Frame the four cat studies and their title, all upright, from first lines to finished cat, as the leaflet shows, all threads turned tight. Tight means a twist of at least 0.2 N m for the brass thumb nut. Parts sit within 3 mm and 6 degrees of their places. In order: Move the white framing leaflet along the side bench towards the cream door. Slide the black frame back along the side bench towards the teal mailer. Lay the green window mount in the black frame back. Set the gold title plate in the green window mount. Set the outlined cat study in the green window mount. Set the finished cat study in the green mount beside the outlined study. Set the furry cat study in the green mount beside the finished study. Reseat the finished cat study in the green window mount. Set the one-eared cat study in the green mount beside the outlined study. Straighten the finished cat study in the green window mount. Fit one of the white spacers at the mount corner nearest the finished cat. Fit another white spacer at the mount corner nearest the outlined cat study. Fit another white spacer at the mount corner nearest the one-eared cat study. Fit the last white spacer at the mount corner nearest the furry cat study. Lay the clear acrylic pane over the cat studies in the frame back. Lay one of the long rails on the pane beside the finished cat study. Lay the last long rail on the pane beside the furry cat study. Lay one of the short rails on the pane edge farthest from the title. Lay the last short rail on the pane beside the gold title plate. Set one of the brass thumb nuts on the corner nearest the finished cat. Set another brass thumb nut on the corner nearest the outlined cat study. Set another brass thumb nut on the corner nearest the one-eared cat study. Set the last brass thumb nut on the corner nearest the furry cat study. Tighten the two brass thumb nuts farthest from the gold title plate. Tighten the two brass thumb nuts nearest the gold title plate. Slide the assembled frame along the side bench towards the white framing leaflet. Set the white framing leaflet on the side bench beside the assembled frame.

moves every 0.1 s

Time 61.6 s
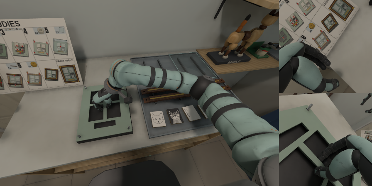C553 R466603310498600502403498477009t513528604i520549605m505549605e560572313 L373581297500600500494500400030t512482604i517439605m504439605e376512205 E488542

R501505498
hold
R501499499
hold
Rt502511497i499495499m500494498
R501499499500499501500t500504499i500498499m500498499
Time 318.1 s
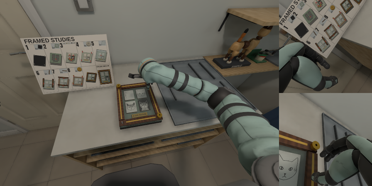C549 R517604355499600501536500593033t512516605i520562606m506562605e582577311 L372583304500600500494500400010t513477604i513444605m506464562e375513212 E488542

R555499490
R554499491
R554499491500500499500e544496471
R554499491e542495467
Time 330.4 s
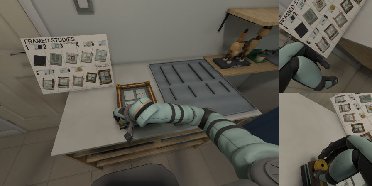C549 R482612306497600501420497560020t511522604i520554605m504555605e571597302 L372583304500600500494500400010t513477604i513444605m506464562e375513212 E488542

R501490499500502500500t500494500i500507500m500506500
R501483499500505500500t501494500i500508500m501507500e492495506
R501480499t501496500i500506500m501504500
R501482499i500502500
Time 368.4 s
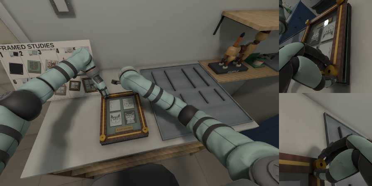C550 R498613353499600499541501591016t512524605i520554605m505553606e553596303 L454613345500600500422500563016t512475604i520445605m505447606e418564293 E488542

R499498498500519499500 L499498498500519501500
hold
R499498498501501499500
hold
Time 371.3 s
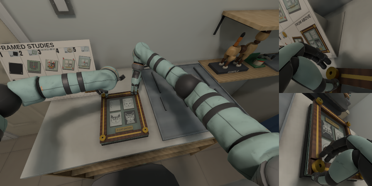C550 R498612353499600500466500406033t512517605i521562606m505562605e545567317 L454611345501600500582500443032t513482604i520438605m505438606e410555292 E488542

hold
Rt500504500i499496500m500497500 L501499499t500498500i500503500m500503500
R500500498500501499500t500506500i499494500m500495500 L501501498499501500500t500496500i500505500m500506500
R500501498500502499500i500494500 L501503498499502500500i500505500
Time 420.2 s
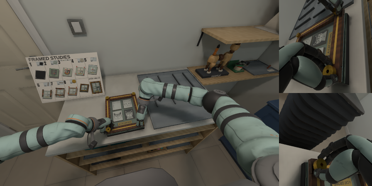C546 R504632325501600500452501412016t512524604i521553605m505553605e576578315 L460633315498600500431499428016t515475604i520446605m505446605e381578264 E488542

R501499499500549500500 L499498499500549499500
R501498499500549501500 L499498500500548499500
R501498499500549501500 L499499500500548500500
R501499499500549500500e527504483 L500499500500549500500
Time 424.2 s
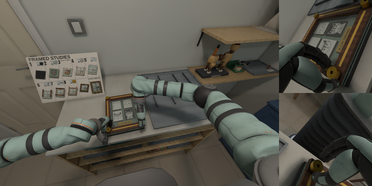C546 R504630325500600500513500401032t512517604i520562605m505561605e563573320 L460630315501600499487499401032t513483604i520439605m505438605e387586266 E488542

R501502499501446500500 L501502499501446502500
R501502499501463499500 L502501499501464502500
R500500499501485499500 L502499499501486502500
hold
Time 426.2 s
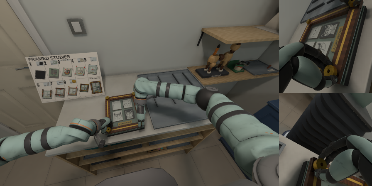C546 R504632325501600500478500402016t512525604i520554605m505553605e568575318 L460633315498600500454499411016t513475604i520446605m505447605e384581265 E488542

R502498499500549501500 L501499498499550499500t501483495i498511497m500508497
R502498498500549500500e539511483 L500499498499549500500
R502499498500549500500 L500499498499548500500
R502498498500549501500 L500499499500548500500
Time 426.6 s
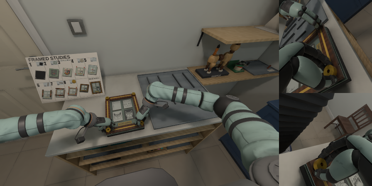C546 R504633325501600499424500435016t511525604i521554605m505553605e584580311 L460633315499600500410499457016t513475604i520445606m505446605e380565270 E488542

R501498498501549501500 L500499499500549500500
R501499499501549500500 L500499499499549500500
R501499498500549500500e520504485 L500499499499550499500
R500499498500548501500 L500499499500550499500
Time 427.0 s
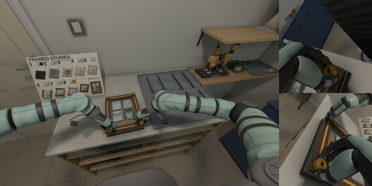C546 R504633325501600499401501513016t511525604i521554605m505553605e596580304 L460633316500600500408500538016t513475604i520445606m505447605e388566278 E488542

R500499498500549501500t505517494i498490497m500490496 L500499498500549500500
R500498498500549500500e495530485 L500498498500549501500
R500498498501549500500 L500498499501549501500t501489497i499508498m500505498
R499499498501549500500 L500498499501549501500t501488496i499508497
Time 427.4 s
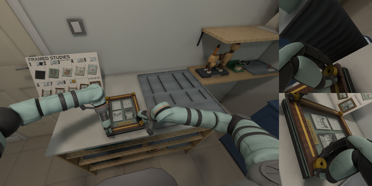C546 R504632325500600499435501576016t513525604i521554605m505552605e595591297 L460632315501600501458500591017t514476604i520445606m505447605e401567288 E488542

R499498498501550500500 L499499499500549501500t500486495i499510496m500506497
R499498498501550499500 L499499499500549501500t500484494m500507497
R498498498501546499500 L499498499501545501500t500485495i499509497m500506497
R498498498501529499500 L499498499501528500500t501489497i499508498m500505498
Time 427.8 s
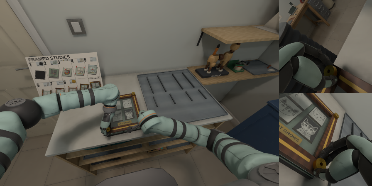C546 R504632325499600499493501600016t513525604i521554605m505552605e578608291 L460633316501600500520500598016t513475604i520446605m505447605e414566295 E488542

hold
R499498499 L499498500500501501500
Lt501487496
Lt501485495i499509497m499506497
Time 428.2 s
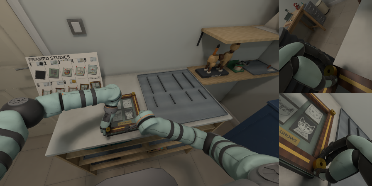C546 R504632325500600500502500600016t513525604i521554605m505552605e574611289 L460633316500600500528500596016t513475604i520446605m505447605e416566296 E488542

Lt501484495i498510497m499507497
Lt502483495i498511497m500508497
R499498500
R498498500
Rt502519494i498491497m500493497
Lt501486496i499510497m499506498
Lt501489497i499509497m499505498
hold
R499498499500499500500t501510498i499495499m500496499 L500498498500499499500t501494499i499504499m500503499
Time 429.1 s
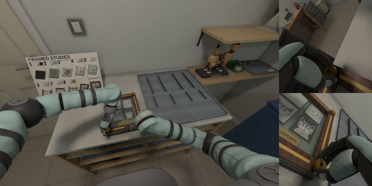C546 R504632325500600500502500600016t512524604i520554605m505552605e574611289 L460633316500600500528500596017t513476604i521446606m505447605e416566296 E488542

R500498499500497500500t501500500i501500500m500499500 L500498498500497499500t500499500i499500500m501500500
R500497499500496500500t500499500i500501500m500501500 L500498498500496500500t500501500i500499500m501499500
R499497498500496500500t500499500i500502500m500502500 L500498499500496500500i500498500m500498500
R499495498500484500500t500499500i500502500m500503500 L500496499500484500500t500501500i500497500m500497500
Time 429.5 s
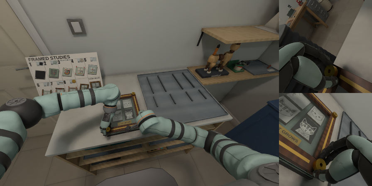C546 R504632325500600500497500600020t513522605i520555605m505553606e576610290 L460632316501600500523500597020t513478605i520444606m505445605e415566295 E488542

R500492499500463500500t500498500i500503500m500503500 L500492498500463500500t500502500i500497500m500497500
R500492499500450500500t500495500i500506500m500508499 L499491498500450500500t500506500i500494500m500494500
R500494499500445500500 L499494499500445500500t500506499i500496500
R500497499499444501500i500503500m500505500 L499498499500444500500t500504500e463502477
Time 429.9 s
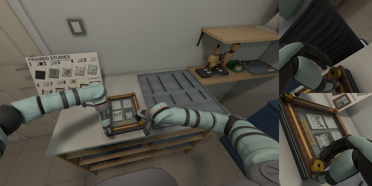C546 R504630325501600500427501569031t513518605i520562605m505561605e592593298 L460630315500600500448499585031t513483604i520439606m505439605e403566290 E488542

R501498499499444501500 L499499498500445500500t500501500
R501497500500445501500 L499499498500445499500
R500497501500445501500 L499499499501444499500
R499498501499446501500e482489518 L499499499501445500500
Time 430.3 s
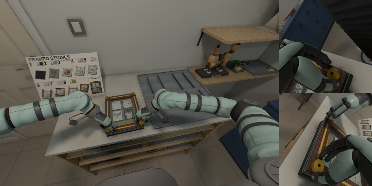C546 R504630326501600501400501493032t513517605i521562605m505562605e596579305 L460630316498600501402498519032t513484605i520438606m505439605e387565278 E488542

R499498500499447501500 L499499499501446500500
R500498499499448501500 L500499498500448499500
R500498499499451500500 L502498497500453498500e489506484
R500498499500452499500 L502498497501454499500
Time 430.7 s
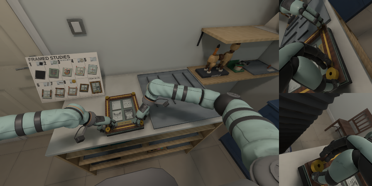C546 R504630325500600500433500426032t512517605i521562605m505562605e584577312 L460630315499600499416498446032t513483605i520438606m505439605e380562270 E488542

R499498499500450499500 L500499499501450500500
R499498499500447499500 L501498500501446500500
R500499499500445500500 L501498500501444500500
R501500499501444500500 L501498500501444500500
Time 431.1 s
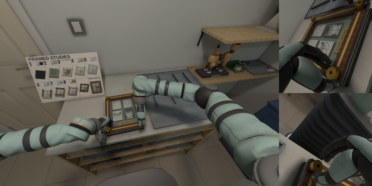C546 R504629325499600499507499400032t512517605i521562605m505562605e567574319 L460630315500600499481499402032t513483605i520438606m505439605e384577268 E488542

R501501499501444499500 L501501500501444501500
R501503499501448499500 L501503499501448502500
R500502499501468499500 L502501499501468502500
R500499499501489499500
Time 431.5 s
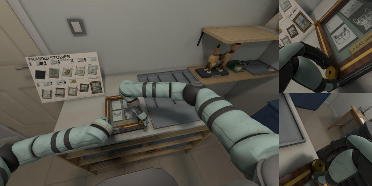C546 R504631325500600500562500421032t512517605i521562605m505562605e554571320 L460631315500600500539500408032t513483605i520438606m505439605e398592272 E488542

hold
L500499498
L500499499500500500500
hold
R501499499
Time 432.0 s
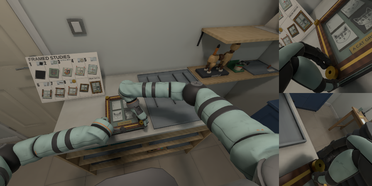C546 R504630325500600500562500422032t512517605i521562605m505562605e553571321 L460631315500600500540500408032t513483605i520438606m505439605e398593272 E488542

R502500499
hold
hold
hold
R500500498t500507500i499495500m500495500 L500500499t500494500i500507500m500505500
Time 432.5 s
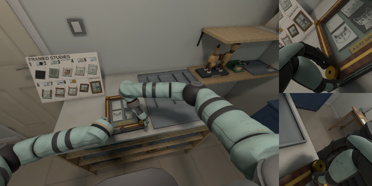C546 R504631325500600500562500422032t512517605i520562605m505562605e554571321 L460631315500600500540500408032t513483605i520438606m505439605e398593272 E488542

R499502498500501500500 L499502499500501500500
R499501498500502500500t500507500i500495500m500495500 L499501499500502500500t500494500i500507500m500505500
R500500499500503500500t500503500i500495500m500495500 L500500499500503500500t500495500i500507500m500505500
R501500499500503500500t500500499i500495500m500495500 L501499499500504500500t500495500i499502499m500505500
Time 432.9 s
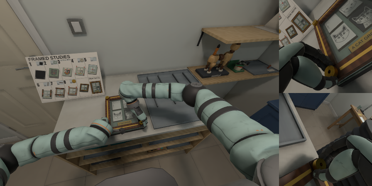C546 R504632325500600500560500420021t513523605i520556605m505556605e553572320 L460632316500600500537500407020t513478605i521445606m505444605e397592272 E488542

R501499499500504500500i500495500m500495500 L501499498500504500500t500501500m500505500
R501499499501506500500i500500499m500495500 L501499498500505500500t500496499i499506499m500501500
R501499499501510500500t501505499i500497499m500498499 L501499499500509500500t501489497i499510498m500504498
R501499499500524500500t502513497i499494498m500496497 L501499499500524500500t501482494i499513496m500507496
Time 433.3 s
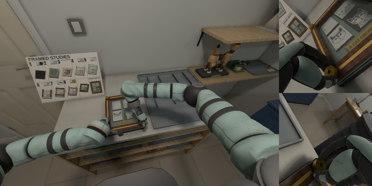C546 R504632325501600501552500414020t512521604i520554605m505553606e555572320 L460632316500600500528500404018t513476605i521446606m505446606e395590271 E488542

R501499500500540500500t502518495i499491498m500493496 L501499498500540500500t502480494i498514496m500509496
R501498500500548500500t502516496i499493498m500494497 L501499498500548500500t502481493
R502498499500549501500t503516496i498492498m500493498 L501498498500550500500i497512496
R502498499500549501500t503517495i498491497m500492497 L501499498499550500500e480460498
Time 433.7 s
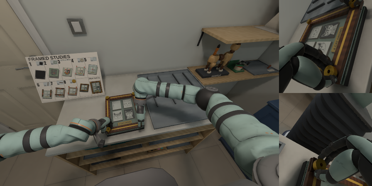C546 R504632325501600500488500401017t511524604i521553605m505553605e568575318 L460632315499600500463500407015t513475604i521447606m505446605e383577267 E488542

R502498499500549500500t504519494 L501499498499549500500t502482494
R502499499500547501500 L500499498499548499500
R502499498500546501500e536511482 L500499498500546499500
R502498498500545500500 L500499499500544500500
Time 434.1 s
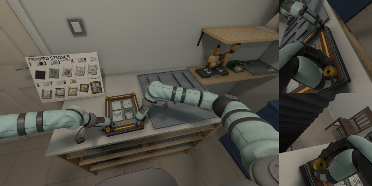C546 R504632325501600500420501439016t511524604i520553605m506553605e584579311 L460633315499600500407499463016t512475604i521447606m505446605e381560272 E488542

R502498498500544500500 L500499499500543500500
R502499498500546501500 L500499499500545500500
R501499498500548501500 L500498499500548500500
R501499497500548500500e517508485 L501498499500550500500
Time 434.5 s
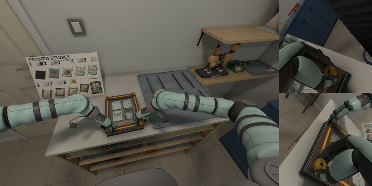C546 R504632325501600499400501505016t511525604i520554605m506554605e595580305 L460633316500600501405499531016t512475604i521447606m505446605e387562278 E488542

R501499497500549500500t505517495i498489497m499490496 L501499499500549500500
R501499497501549500500 L501498499500549500500
R501499497501549500500e490533485 L501498499500549501500
R500499497501550501500 L501499498500549501500
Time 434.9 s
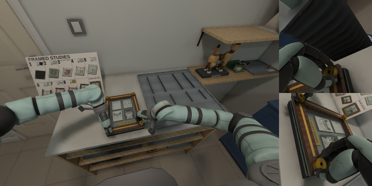C546 R504632325500600499429501571016t513525604i520554606m505553605e596590298 L460632315501600500451500587016t513476604i521447606m505447605e400564288 E488542

R500499497501550500500 L501498499500549501500
R500499498501550500500 L501498499501549501500
R499499498501549500500 L501498498501548500500
R499498498501536499500 L501498499500536501500
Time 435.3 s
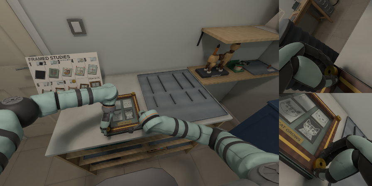C546 R504632325499600499487500599016t514524604i520554606m505552605e580607292 L460632315501600500514500599016t514476605i521447606m505447605e414564295 E488542

R499498498501516499500 L501498499500516501500
Rt502518494m500493497
hold
Rt502514495i498491497m500494497 Lt500482494
R499498498500499500500t501507498i499496499m500497499 L500498499501499500500t500491498i499506499m500503499
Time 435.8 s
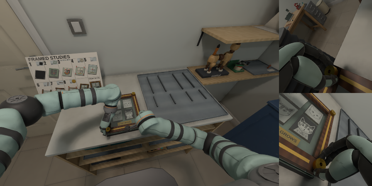C546 R504632325499600500501500600016t513524604i520554606m505552605e575611289 L460632316501600499528501596016t514476604i521447606m505447605e416564296 E488542

R499498498500497500500t501500500i501500500m500499500 L499498499501497500500t500501500i500499500m500499500
R499498498500496500500t500499500i500501500m500501500 L499498499501495501500
R499498498500495500500t500498500i500501500m500501500 L499498499500495500500t500502500i500498500m500499500
R499495499500482500500t500498500i500502500m500502500 L499495499500482500500t500502500i500498500m500498500
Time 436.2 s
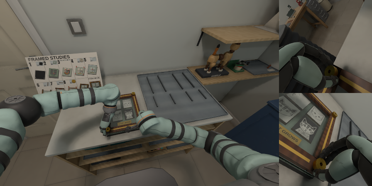C546 R504632325499600500496500600020t513522605i520556606m505554606e576610290 L460632316501600500522500597020t514478605i522445606m505445605e415564296 E488542

R499491499500462500500t500497500i500503500m500503500 L499491499500461500500t500503500i500497500m500497500e480495493
R500492499500449500500t500495500i500506499m500507499 L500492499500449500500t500506499i499493499m500493499e469496486
R500495499499445500500i500505499m500507499 L499496499500445500500t499505500i499494499m500494500e464501481
R500497499499444500500t499497500i500503500m500505500 L499498498500444500500t499503500i499496499m500496500e462503477
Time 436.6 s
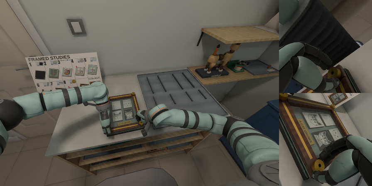C546 R504630325500600500442501581028t513519604i520560605m505559605e593592298 L460630316500600500465500594028t514482604i521440606m505441605e403563291 E488542

R500498499500444501500m501501500 L499498499501445500500i499499500
R501498500500445501500e505469515 L499499499501445499500
R501497501499445501500 L499499499500444499500
R500497501499447501500 L499499499500446499500
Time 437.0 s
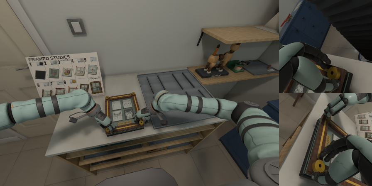C546 R504630325501600500401501511032t513517605i520562606m506562605e596579305 L460630316499600501407499537033t513484605i520438605m505438605e387561279 E488542

R499497501499449501500 L499500498501449500500
R499498500499452500500 L500499498501452500500
R499498499500456500500 L502497497500457499500
R500498499500458500500 L503498496500460498500e491526483
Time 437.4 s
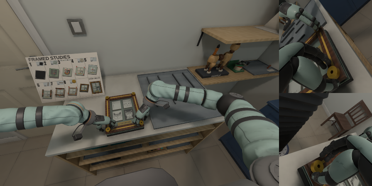C546 R504630325500600500425500434032t513517605i520562606m506562605e585577312 L459630315498600500410498456033t513484605i520438605m505438605e381555274 E488542

R500499499500455500500 L502499498500456499500e494547479
R499499498500450500500 L499499500501448500500
R499498499501446499500 L499498501501444500500
R500499499501445499500 L501498500501444500500
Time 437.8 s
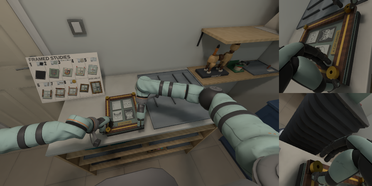C546 R504630325500600500489500401032t513517605i520562606m506562605e568574319 L460630315500600498463499407033t513484605i520438605m505438605e382574268 E488542

R501500499501445499500 L501500500501444501500
R501502499501445500500 L501502500501444502500e541538518
R501502499500460499500 L502502499501459502500
R501501499501482499500 L502500499501482502500
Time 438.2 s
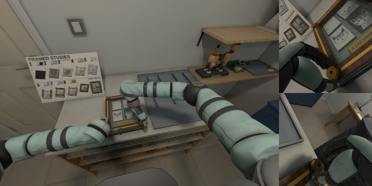C546 R504631325500600499560499420032t513517605i520562606m506562605e554571321 L460631315501600500537499407033t513484605i520438605m505438605e396589274 E488542

hold
hold
R500498499500500500500
hold
R500499499t500504500i500495500m500497500 Lt500496500i500504500m500503500
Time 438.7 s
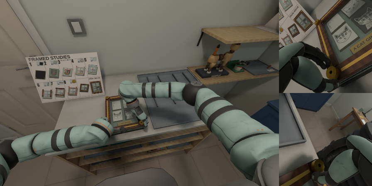C546 R504631325500600500563500422032t513517605i520562606m506562605e553571321 L460631316499600500540500408033t513484605i520438605m505438605e398589274 E488542

R500502499500501500500t500505500i500493500m500495500 L501501499500501500500t500494500i500505500m500505500
R501503499500502500500t500505500i500493500 L500503499500502499500i500506500m500505500
R501502499500503500500t500505500i500493499m500495500 L500502499500502499500t500495500i500506500m500505500
R501500500500503500500t500504500i500493499m500495500 L501500499500503500500t499496500i500506500m500505500
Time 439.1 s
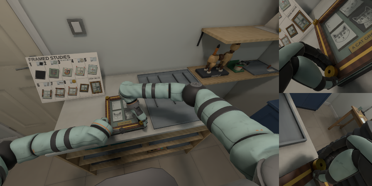C546 R504632325500600500561500421021t513522605i521555606m506557605e553572320 L460632316500600500538500407021t513478605i520444606m505444605e397589273 E488542

R501499499500503500500t500499500i499498500m500495500 L501499499500504500500t499496500i500506500m500505500
R501499499500504500500t500501500m500499500 L500499499500504500500t500496499i500503499m500502499
R500499500500506500500t501509498i499496499m499498499 L500499499500505500500t501489497i499505498m500505498
R500499500501511500500t502517495i499492497m499495497 L500499499500510500500t502482494i498508497m500508496
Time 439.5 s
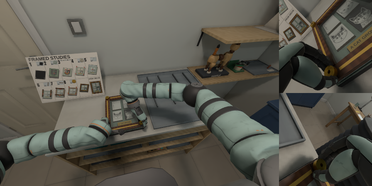C546 R504632325500600500555499417020t512522605i520554606m506555606e554572320 L460632316500600500532500405018t513476605i520446606m505445605e395588273 E488542

R500499499501526500500t502520493i498489496m499491496 L500499499500526500500t501482494i498509497
R500499498500541500500 L500499499500541500500t501481494i499511497m500510497
R500499499500548501500t502516495i498491497m500492497e532513494 L500499499500548500500e470465490
R500498499500549501500t502514496i499492498m500493498 L500499499500550500500i499510497m499509497
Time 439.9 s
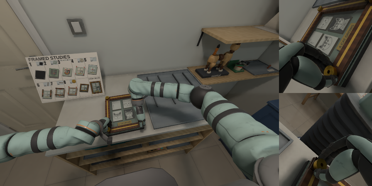C546 R504632325501600500514500401017t512524604i520553605m505554605e564575319 L460633316499600499489499401016t514475604i520447605m506446605e385578270 E488542

R501498499500549500500 L500499498500550500500m499509496
R501499499500548500500t501513497m500494498 L500499498499549499500
R501499499500544501500t501514496m500493497 L500499498499546499500
R501499499500542501500t502517495i498491497m499492497 L500499499500543499500
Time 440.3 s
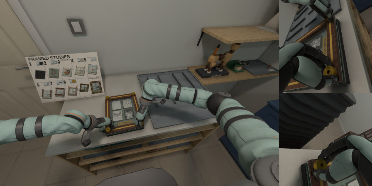C546 R504632325501600500444501417017t512524604i521553606m506554605e580579313 L460632315499600499424499435016t514475604i521447605m505446605e380562271 E488542

R501499499500541501500t502519494i498490497m499491496 L499499500500540500500e510479517
R501499499500540501500t503519494 L499499501500540501500e509505510
R501499499500541500500 L500499500500542500500
R500499500500545500500m500490496e522502485 L501499499500546499500
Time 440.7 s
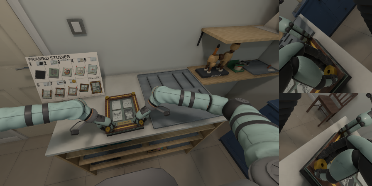C546 R504632325500600500404500474016t511525604i520553606m505555605e592580307 L460632316499600500400499498016t514475604i521447605m505446605e384560277 E488542

R500499499500547500500 L501499499500549500500
R501499498500548500500e510514485 L501499499500549500500
R501499498500549500500 L501499499500549500500
R501499499501549500500 L501499499500550501500t499482494
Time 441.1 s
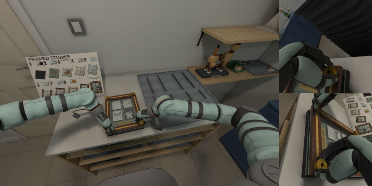C546 R504632325500600499410501544016t512525604i521553606m506554605e597585300 L460632316501600500425500566016t515475605i521447605m505446605e395564285 E488542

R501499499501549500500 L501499499500550501500
R501499499501550499500 L501499499500550501500e537496522
R501499499500549499500e462541486 L502499499501549501500
R501499499500549499500 L502499499501549501500
